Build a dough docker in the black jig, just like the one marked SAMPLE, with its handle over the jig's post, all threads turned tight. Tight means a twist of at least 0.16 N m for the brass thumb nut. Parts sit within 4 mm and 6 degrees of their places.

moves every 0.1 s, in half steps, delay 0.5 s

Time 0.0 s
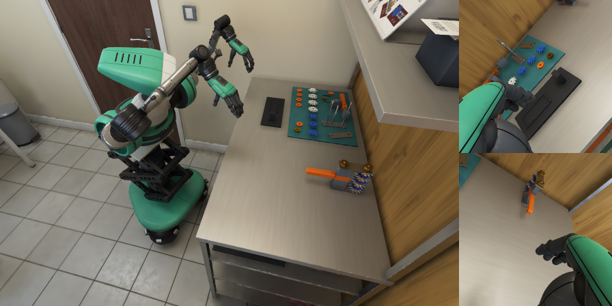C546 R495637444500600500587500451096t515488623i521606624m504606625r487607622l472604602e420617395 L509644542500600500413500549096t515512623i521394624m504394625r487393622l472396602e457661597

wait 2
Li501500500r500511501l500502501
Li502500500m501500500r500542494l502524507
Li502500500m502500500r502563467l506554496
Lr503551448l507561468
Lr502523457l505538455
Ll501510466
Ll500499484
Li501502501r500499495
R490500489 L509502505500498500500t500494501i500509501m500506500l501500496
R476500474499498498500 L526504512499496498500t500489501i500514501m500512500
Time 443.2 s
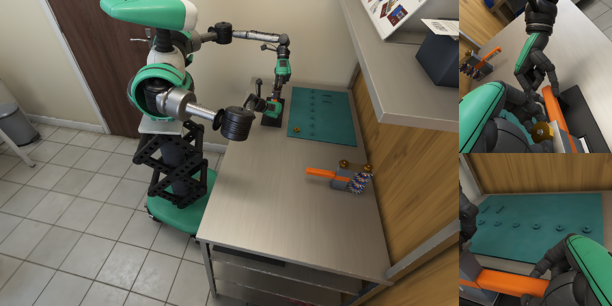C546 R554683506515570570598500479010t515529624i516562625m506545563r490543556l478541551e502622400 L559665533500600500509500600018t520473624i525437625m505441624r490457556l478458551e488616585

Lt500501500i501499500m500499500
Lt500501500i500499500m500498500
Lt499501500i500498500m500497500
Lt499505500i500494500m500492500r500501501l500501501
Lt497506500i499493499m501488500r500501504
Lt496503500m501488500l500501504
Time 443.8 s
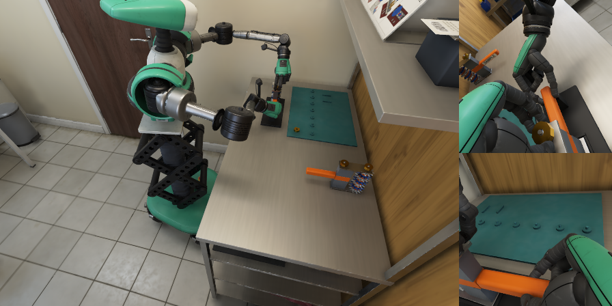C546 R554683506515570570598500479010t515529624i516562625m506545563r490543556l478541551e502622400 L559665532500600500509500600022t520475624i525435626m505440625r490457556l478458551e488616585

Li499498500m501495500r500501507l501501503
Lt498499500l501501506
Lt499499500m500502500r500501505
Lr500500502l500501504
Lr500500501l500500502
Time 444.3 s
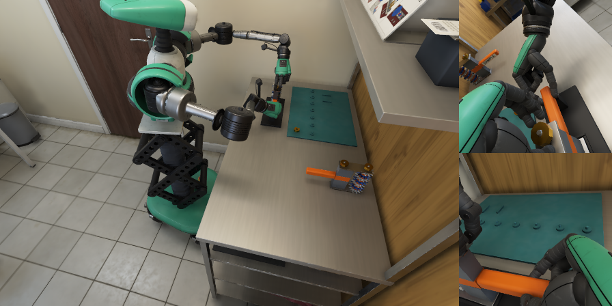C546 R554683506515570570598500479010t515529624i516562625m506545563r490543556l478541551e502622400 L559665533500600500509500600037t518480624i525428625m506428625r490459559l478459552e488616585

hold
L500500500500494500500
L500500500500458500500
L498500501500422500500t499497500i499504500m500502501e451488555
L496498502500420500500t499495500i499506500m500504501
L496496500498440501500t500495500i500507500m500505500
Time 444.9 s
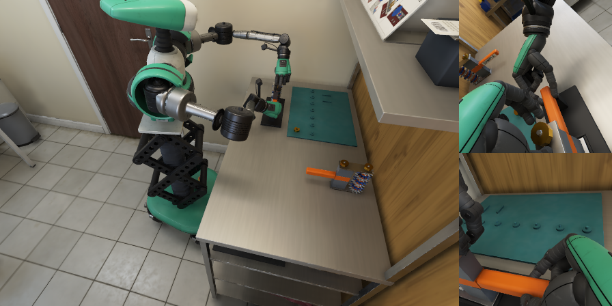C546 R554683506515570570598500479010t515529624i516562625m506545563r490543556l478541551e502622400 L559665533500600500509500600036t516479624i524427626m506428625r490460566l478461559e488616585

L499500498498468501500t500496500i500506500m500506500
L502500499500490500500t500501500i500506500m500506500
L502500499500502500500i500507500m500505500
L499500498500508500500i500502500m500506500
L498500501499520498500m500506500
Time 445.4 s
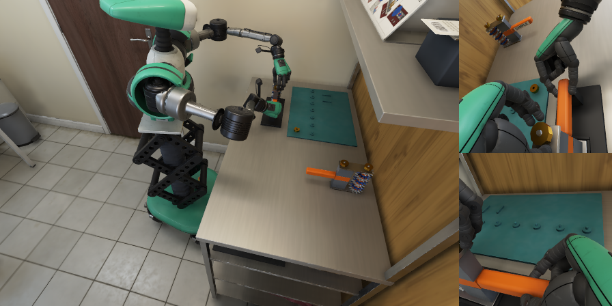C546 R554683506515570570598500479010t515529624i516562625m506545563r490543556l478541551e502621400 L558665533500600500459500591028t515475624i523433626m506431626r490460566l478461559e479614595

L498500501499532498500t501493499i499506498m500503499
L498500501500538500500t502480495i498513496m500507496r500500498l501500498
L501500502500538500500t502473492i498516495m499510494r500500497
L498500501500538500500t501475492l501500497e524500477
L498498501499536498500t500473491i497518493m500510495r500500497
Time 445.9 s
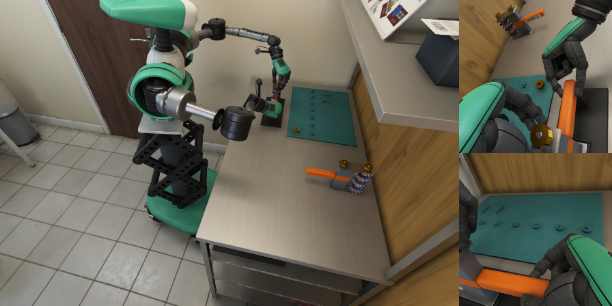C546 R554683506515569570598500479010t515529624i516562625m506545563r490543556l478541551e502622400 L558665532500600500461500592024t515478625i524438626m506438626r490460566l478461559e479614594

L498498501500524500500t499470489i496520492m500510495r500500497l500500498
Lt499467487i496522491m500511494l500500498
Lt498467487r500500497l500500498
Lm500511495l500499498
L498498501502504499500t497468487r500499497l500499498
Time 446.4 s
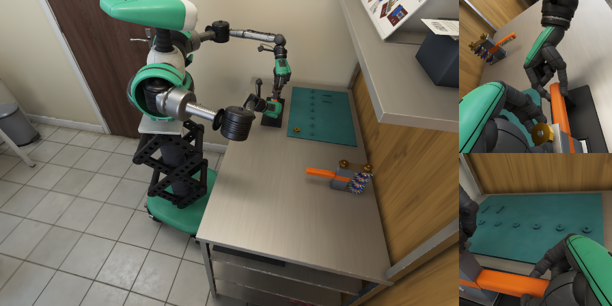C546 R554683506515569570598500479010t515529624i516562625m506545563r490543556l478541551e503622400 L558665532500600499494501600020t518474624i525438626m506441624r490460562l479461556e484615589

L498500501501518497500
L500500500499528498500l500499498
L499500503500522500500r499499499
L498498501
L498498501
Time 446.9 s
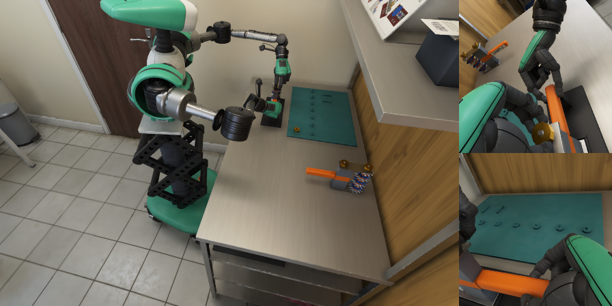C546 R554683506515570570598500479010t515529624i516562625m506545563r490543556l478541551e502622400 L558665532499600500498500600019t519474624i526438626m507441624r490459558l479460553e485616588

L498498501500502500500t495469488r500499499
hold
L500498500500504500500
L500500500500516500500
L498500501500526500500
L498498501500520500500
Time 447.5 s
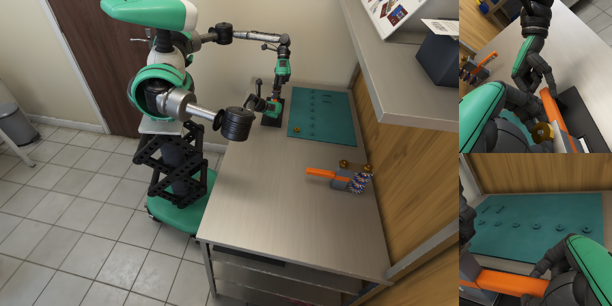C546 R554683506515570570598500479010t515529624i516562625m506545563r490543556l478541551e502622400 L558665532500600500511500599018t519473624i527439626m507441624r490458557l478459551e488616585

hold
Lt494469487m499510495
hold
L499498503500504500500
L498500501499512498500
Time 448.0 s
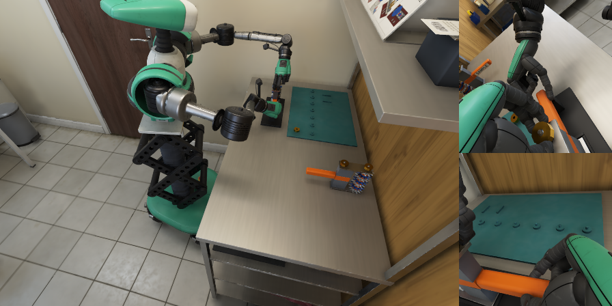C546 R554683506515569570598500479010t515529624i516562625m506545563r490543556l478541551e502622400 L558665532499600499523501597018t519473624i527439626m506442624r490458556l478459551e490617582

L498500501501518497500t493470488i493522491
L498498501502516499500
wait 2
Rt502514496i502488496 Lt495477492i497518493m501508496
Rt501505499i501496499 Lt497492498i499506498m501503499
Rt500499500i500501500 Lt500501500i500499500m500499500
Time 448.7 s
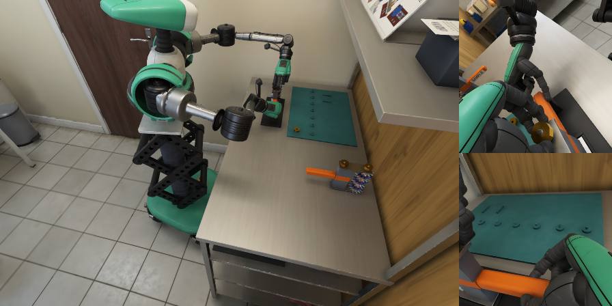C546 R554683506515570570598500479010t515529624i516562625m506545563r490543556l478541551e502622400 L558665532500600500530500595018t518473624i525438626m505441624r490458556l478459551e492617580

Rt500498500i500501500 Lt499501500m500499500
Rt500498500i500501500 Lt499502500i499499500m500498500
Rt500498500i500502500 Lt499502500i499499500m500498500
Rt501495500i500506500m500500502r500499501l500499501 Lt499505500i499494499m500493500r500501501l500501501
Rt500490500i499511500m500499505r500499504l501498503 Lt498509500i499488498m501485500r500503503l501502503
Rt500492500m500498507l501498505 Lt497508500i500488498m502482500r500502506l501502505
Rm500499508r500499507l500499503 L500500500t498503500i500494499m501490500
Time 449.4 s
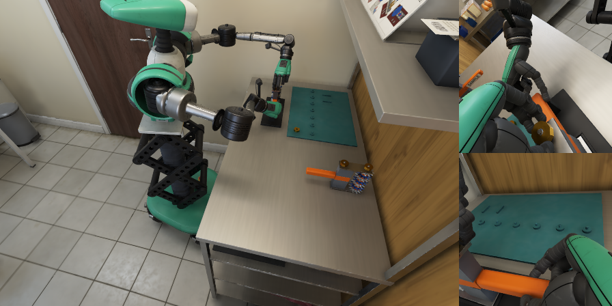C546 R554683506515569570598500479013t515527624i516564625m506545563r490543556l478541551e502622400 L558665533500600500532500595022t519475624i525435627m505440625r490458556l478459551e492617580

Rt500499500l500500502 Lt498500500m501498500r500500503
Rm500500504r500499505l500500502 Li500502500r500500502l500500502
Rr500500502 Lr500500502
Lr500500502l500500502
Rr500500501l501500502 Lr500500502
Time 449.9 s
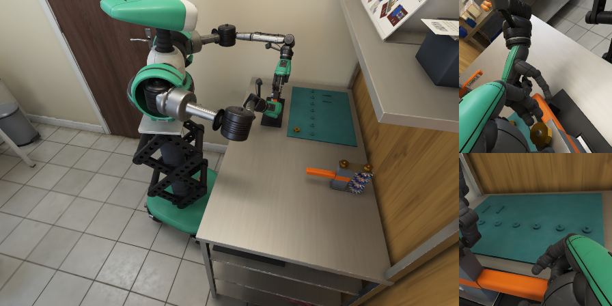C546 R554683506515570570598500479026t515518624i515575626m506543569r490541560l479539555e503622400 L558665533500600500532500595046t516483624i524422625m506423625r490460561l479461555e492617580

Lr500500502l500500502
hold
R499498498l500500501 L500496500
R498486486 L500478500e500484500
R493470472 L499456498500498500500t500499500i500501500m500502500
R490454456 L501430493500492500500t500495500i500502500
R486446443 L505418487500486500500t500499500i500501500
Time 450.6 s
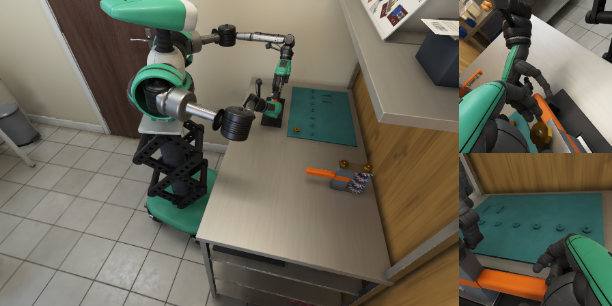C546 R554683506515570570598500479027t515517624i515576626m506543574r490540566l479539559e502622400 L558665533500600500532500595044t515483624i524424625m506423625r490460566l478461559e492617580

R484446430498500501500 L511442477500474500500t500494499i500502500m500502499l501500499
R481452420 L517484467501466502500t500502500i500499500m500500501l501500500
R479462410496500502500 L520516464501462502500m500499501e495498504
R479470401494498501500 L520528464500460500500
R477472398494498501500e416474427 L521530465500460500500
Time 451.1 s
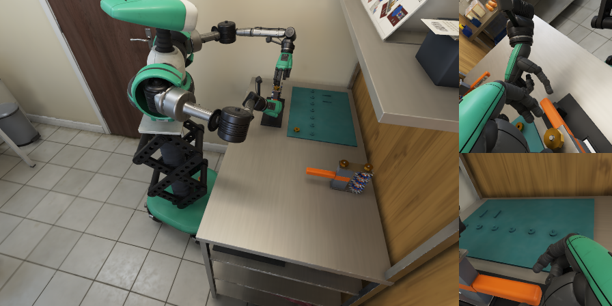C546 R552675497515569570598500479027t515517624i515576626m506543574r490540566l479539559e498616391 L559652531500600500527500596040t515480624i524425625m506425625r490460566l478461560e492611580

R477472398495500503500 L520532464500460500500
R477472398495500503500 L520534464500460500500
R477472398494498501500 L520532464499460498500e496500502
R477474402494498501500 L518534464499460498500e499498498
R478474408 L518532464499460498500e504496494
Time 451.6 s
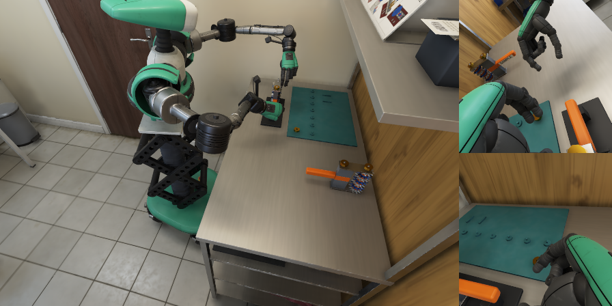C546 R547665473515572567598500479027t515517624i515576626m506543574r490540566l479539559e481609371 L564654523499600500494500600042t515482624i524424625m506424626r490460566l479461560e492611580

R483482428496500502500 L518534464500460500500
R489488450496500502500 L520534464500460500500
R496492473 L523532465500460500500
L521534465500460500500
L520532464500460500500
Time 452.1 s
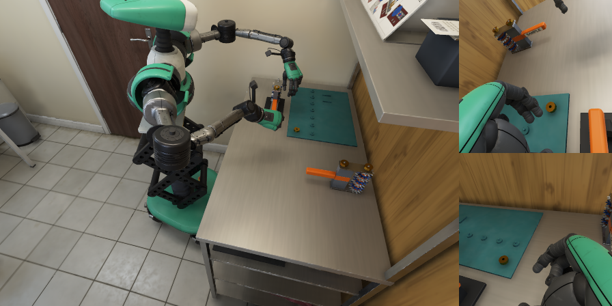C546 R541658447514575564598500479027t515517624i515576626m506543574r490540566l479539559e454611358 L570663513500600500459500591042t515482624i524424625m506424626r490460566l479461560e492611579

L520532464500460500500
L520532464500460500500e518484458
L520534464500460500500
L520532464500460500500
L518534464500460500500
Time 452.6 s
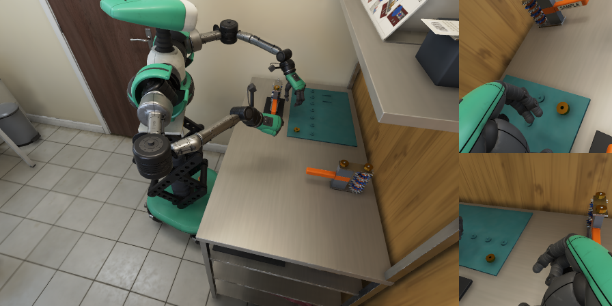C546 R540656440514576563598500479027t515517624i515576626m506543574r490540566l479539559e447615356 L575672504500600500429500571042t515482624i524424625m506424626r490460566l479461560e495610573

L519532466500460500500
L517532467500462500500
L514524473500470500500
L510516480500478500500
L505508491
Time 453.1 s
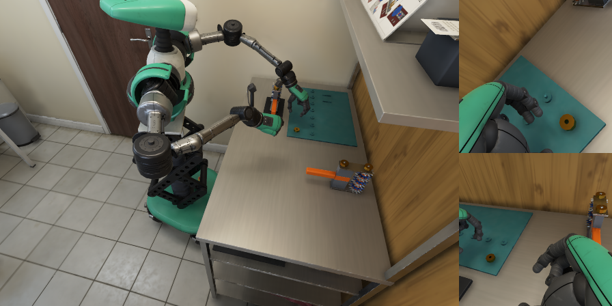C546 R540656440514576563598500479027t515517624i515576626m506543574r490540566l479539559e447614356 L581680495500600500409500542042t515482624i524424625m506424626r490460566l479461560e500608561

L501502497
hold
hold
L497518499
L496538497500502500500e502512490
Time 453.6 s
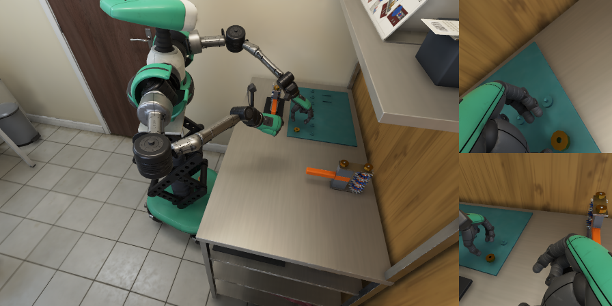C546 R540656440514576563598500479027t515517624i515576626m506543574r490540566l479539559e447614356 L585686488499600500402500520042t515482624i524424625m506424626r490460566l479461560e503611550

L496546495500504500500
L496542497
L497538499
L498530501
L500518500499502498500
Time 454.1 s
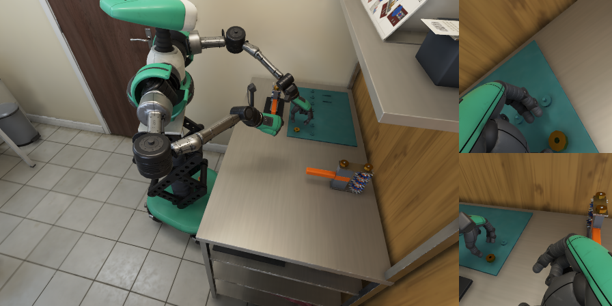C546 R540656440514576563598500479027t515517624i515576626m506543574r490540566l479539559e447614356 L584690488500600500402500520042t515482624i524424625m506424626r490460566l479461560e503613549

hold
hold
Lt500498501i500502501m500503500
Lt500495501i500504501m500506500
Lt500495500i500504500
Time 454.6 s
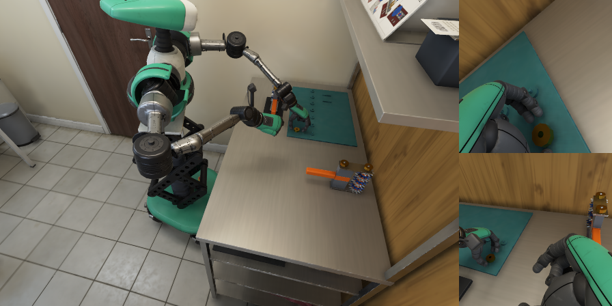C546 R540656440514576563598500479027t515517624i515576626m506543574r490540566l479539559e447614356 L584699488500600500402500522042t515482624i524424625m506424626r490460566l479461560e503617548

Lt500494500i500506500m500506500
Lt500494500i500506500m500506500
Lt500495500i500505500m500506500
Lt500494500i500506500m500506500
Lt500499500i500506500m500501500
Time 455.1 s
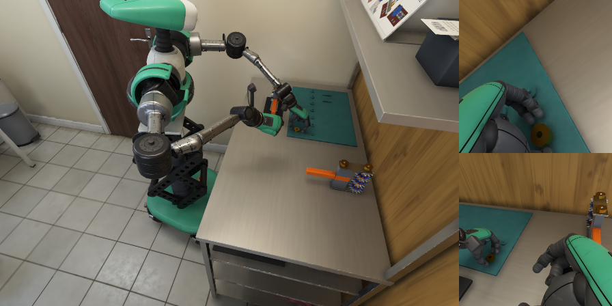C546 R540656440514576563598500479027t515517624i515576626m506543574r490540566l479539559e447614356 L584699488500600499403500522034t515478625i524428626m506429626r490460566l479461560e503617548

Li500503500m500500499
L498500501t500493498i500502499m500504498
Lt501487497i499503499m500506498r500500498l500500498
Lt501488497r500500497
Lt501490497l501500497
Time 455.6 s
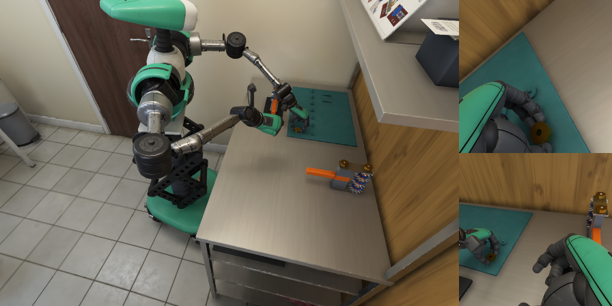C546 R540656440514576563598500479027t515517624i515576626m506543574r490540566l479539559e447614356 L584699488500600499403500522024t515474625i524435626m506435626r490460566l479461560e503617548

Li499505498r500500497
Lr500500497l501499497
hold
Lt500490498r500500497l500500498
L500496500l500500498
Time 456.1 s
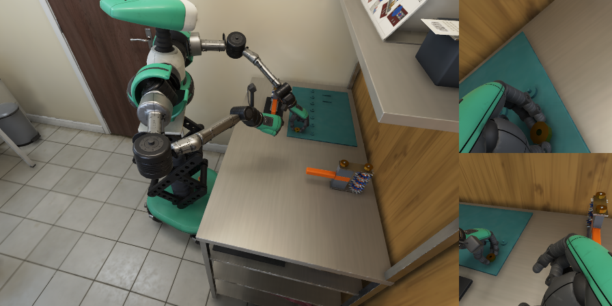C546 R540656440514576563598500479027t515517624i515576626m506543574r490540566l479539559e447614356 L584699488500600499403500522022t515473625i524435626m507435626r490460563l479461557e503617548

L496486506500494500500r500499497l500500498
L494470516500488500500
L490454534502480499500
L484440550503472501500r499499499l500499499e492450539
L480432559501466502500t501489498m499506498e488444544
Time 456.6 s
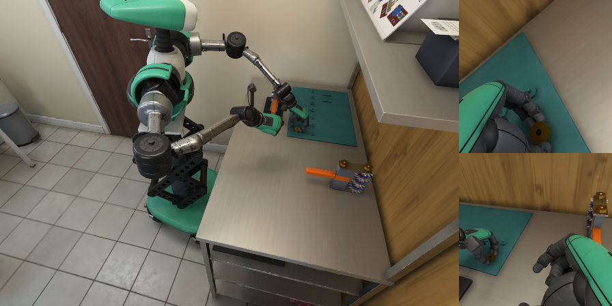C546 R540656440514576563598500479027t515517624i515576626m506543574r490540566l479539559e447614356 L584699488500600499403500522023t515473624i524435625m507436626r490460559l479460554e503617548

L479428561501464502500t501488497r500499499e484448545
L480426563501462502500t501486497i499506499m500507498r500499499l500499499e481448543
L480428563501462502500e479452539
L480426563501462502500t501487497r500499499e479454535
L480424563501462502500m499507497e475456535
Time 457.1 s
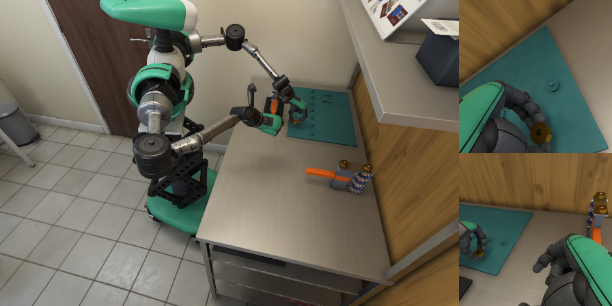C546 R540656440514576563598500479027t515517624i515576626m506543574r490540566l479539559e447614356 L580687497500600500400500502022t515473625i523435625m506436626r490459557l479459552e502607556

L480426563501462502500e475462532
L480424563501462502500e475462527
L479428561501462502500
L480428563501462502500
L478432569501462502500
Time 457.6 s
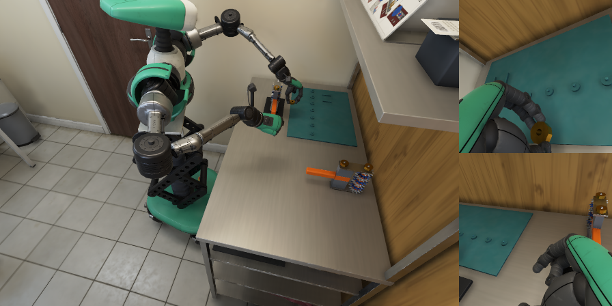C546 R540656440514576563598500479027t515517624i515576626m506543574r490540566l479539559e447614356 L575668513500600499405500468022t515473625i523435626m506436626r490458556l478458551e496595567

L476442574501462502500
L472468585501466502500e470484534
L470498594501470502500e463494547
L471530592501480502500
L476550578501490502500
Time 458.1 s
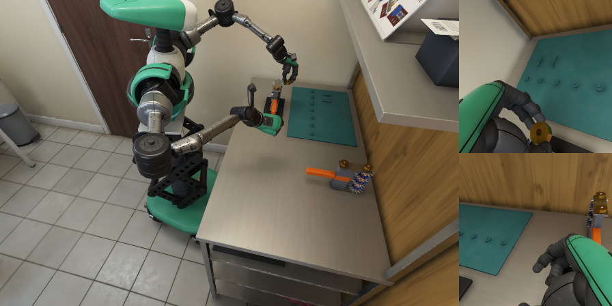C546 R540656440514576563598500479027t515517624i515576626m506543574r490540566l479539559e447614356 L569649530501600499421500438022t516473625i523435626m506436626r490457556l478458551e489587574

L481552558
L487540537
L493520519502500499500
hold
Lt499487497
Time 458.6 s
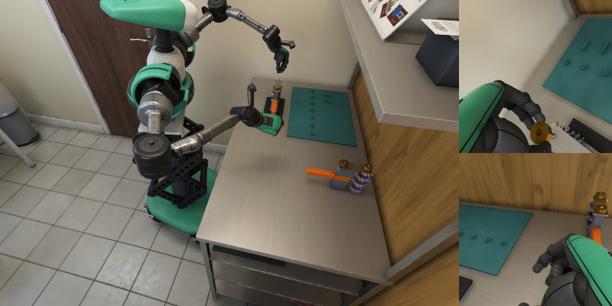C546 R540656440514576563598500479027t515517624i515576626m506543574r490540566l479539559e447614356 L562651552500600499437500423022t516473625i523435626m506436626r490457556l478458551e481588586

hold
L500500500
hold
L506502495
L516504483
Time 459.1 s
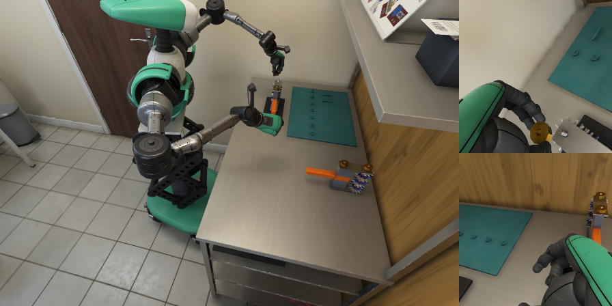C546 R540656440514576563598500479027t515517624i515576626m506543574r490540566l479539559e447614356 L560656557500600500437500423022t515473625i523435626m506436626r490457556l478458551e478590590

L519506480
L513508485
L505510493
L502512499e504496494
L500512500e503498496
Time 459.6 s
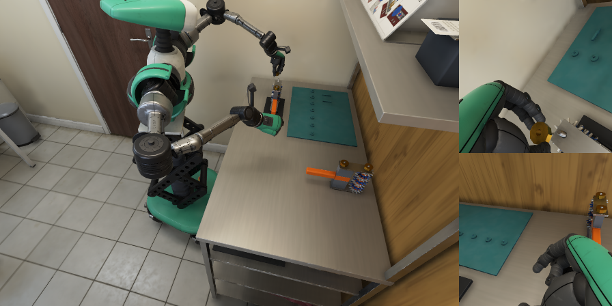C546 R540656440514576563598500479027t515517624i515576626m506543574r490540566l479539559e447614356 L561657556500600500437500423022t514473625i523435626m506436626r490457556l478458551e480591588

L500512500
L500512500
hold
hold
hold
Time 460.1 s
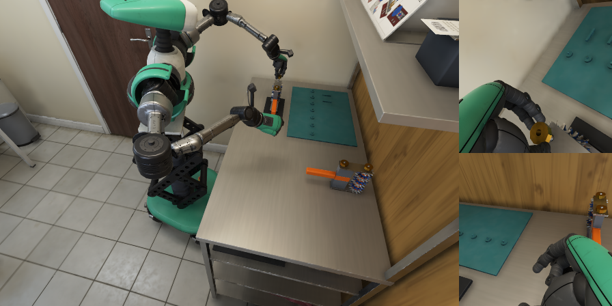C546 R540656440514576563598500479027t515517624i515576626m506543574r490540566l479539559e447614356 L563660554500600500437500423022t514473625i523435626m506436626r490457556l478458551e482591586

hold
hold
L500506500t502482495i499508497m500508497
L500514500t502481494i499509497
hold
L498504501500502500500m500508497
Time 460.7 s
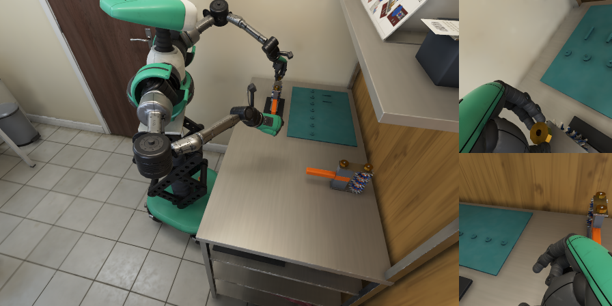C546 R540656440514576563598500479027t515517624i515576626m506543574r490540566l479539559e447614356 L563661553500600500437500423022t514473625i523435626m506436626r490457556l478458551e483591586

L501502502500522500500
L501502502500546500500
L501502502498576501500e453508549
L501502502498596501500
L501500502499604498500
L501500502499600498500e452526543
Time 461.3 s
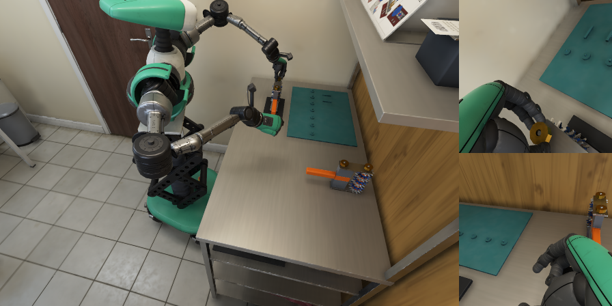C546 R540656440514576563598500479027t515517624i515576626m506543574r490540566l479539559e447614356 L563663553500600500435500424021t515472624i524436625m506436625r490457556l478458551e482592587

L503500501499594498500
L503500501499588498500
L504498500498586496500
L504498498496586497500e510552502
L504498498497588499500e523560493
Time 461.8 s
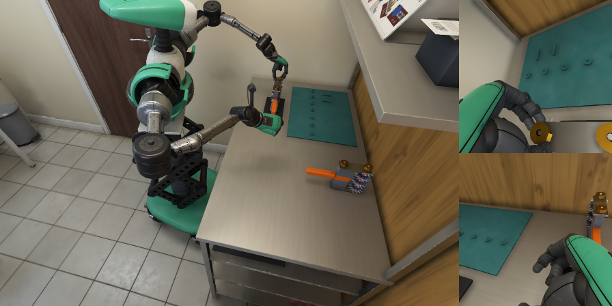C546 R540656440514576563598500479027t515517624i515576626m506543574r490540566l479539559e447614356 L563663554499600500401499488021t515473624i523436625m506437625r490457556l478458551e470597599

L502498499497594499500
L502498499499602498500
L504498498498608496500
L504500498499610498500
L501500497499608498500t499491498i499505499m500504499
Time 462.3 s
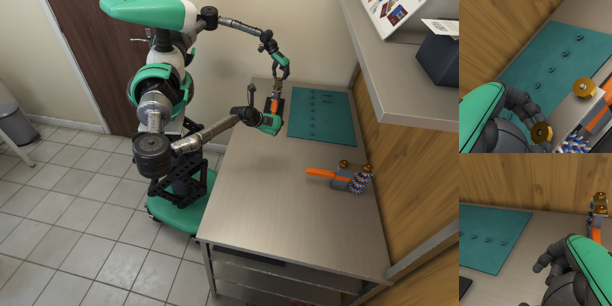C546 R540656440514576563598500479027t515517624i515576626m506543574r490540566l479539559e447614356 L563664554500600500421499562021t516472624i523436625m506437625r490457556l478458551e470607601

L501502497500600500500t500501500i500501500m500501500
L501502497500586500500t500501500i500499500m500499500
L499502498502552499500t500502500i500499500m500498500
L497500499503520501500t500502500i500499500m500497500
L499498503503504501500t499502500i500498500m500496500
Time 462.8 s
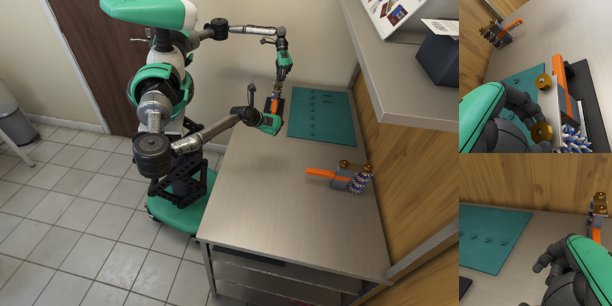C546 R540656440514576563598500479027t515517624i515576626m506543574r490540566l479539559e447614356 L564664554500600500502500600021t517472624i524435625m506437625r490457556l478458551e489614584

Lt499506500i500494500m500493500r500500503l500501503
Lt499504500r500501504
Lt499502500i500497500r500502507l501502506
R502502504 L500500500500490500500
R503504516 L498500501500458500500r500500504l500500503e469492573
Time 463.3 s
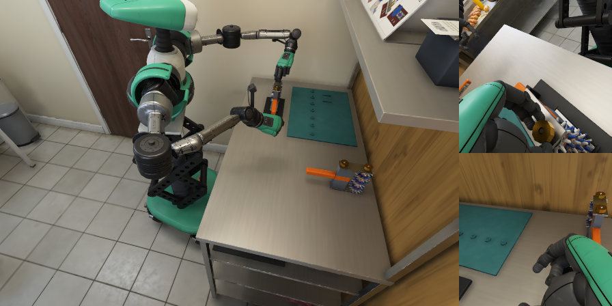C546 R540656440514576563598500479027t515517624i515576626m506543574r490540566l479539559e447614356 L564664553500600499550501587026t517475625i524433626m506435626r490457556l478458551e498614567

R505508529 L497498504501426502500r500500502l500500502
R507514548502500499500 L495496504499404503500r500500502l500500502
R513518563 L496494502498394501500
R516524574504500500500 L497496499500388500500r500500502e407486592
R517524576504500500500 L497498499500386500500
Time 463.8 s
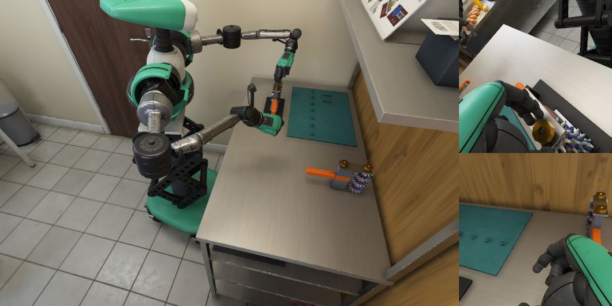C546 R540657440514576563598500479027t515517624i515576626m506543574r490540566l479539559e448614357 L564664553500600500545500589036t515479625i524427626m506428626r490459563l479461557e496613573

R515522573504500498500 L497498499497394499500
R513522565504502498500 L497500499497404499500e451474532
R514518562504502498500 L499498498499412498500
R514518560504500498500 L499498498500414500500
R512518561504500498500 L499500498498412501500
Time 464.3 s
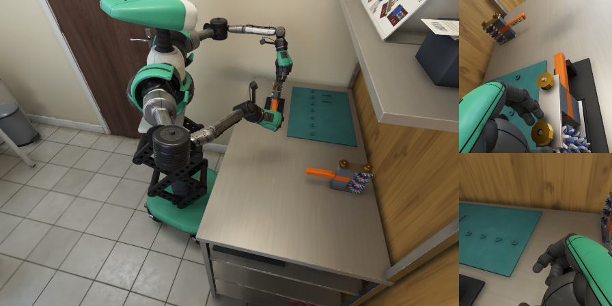C546 R543661456513575565598500479027t515517624i515576626m506543574r490540566l479539559e466608362 L564664554499600501458498591036t515479625i524427626m506428626r490459566l478461559e475611598

R513520565504500500500e557508548 L500502500500406500500e513496494
R516522570504500500500e558512556 L500500500501398502500
R517524576504500498500e558516561 L503500501501390502500
R517524576504500498500 L504498500500386500500
R515524568 L503502501501386502500
